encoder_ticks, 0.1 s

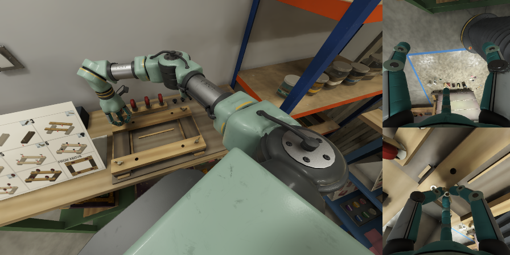R joints 86 15 -94 63 -122 102 21, 611 -100 101, -1 0 -100, -100 10 1, 11, tips 0 -12 147, 14 8 147, -12 7 147. L joints -10 121 12 122 -89 88 -82, 347 397 281, 0 0 -100, 0 -100 0, 142, tips 0 82 147, 71 -41 147, -71 -41 147. Torso joints 430. Base. Head -42 52. Camera 82 -49 598, 45 -42 -79, -68 -74 0
3030,2224,980,2762,659,3203,2292,11,0,-12,147,14,8,147,-12,7,147,1936,3427,2181,3436,1033,3055,1118,142,0,82,147,71,-41,147,-71,-41,147,430,0,0,2048,1565,2640

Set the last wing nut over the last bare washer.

3034,2136,965,2592,685,3191,2136,0,0,-8,145,7,5,144,-5,4,144,1936,3428,2182,3437,1034,3055,1120,142,0,82,147,71,-41,147,-71,-41,147,430,0,0,2048,1565,2640
